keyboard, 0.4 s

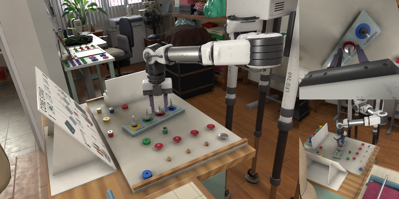R -5 448 834, 0 100 0, 100 0 -4, 41. Base. Camera 501, -4 44 90, 99 10 0

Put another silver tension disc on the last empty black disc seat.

> d26 r47 s23
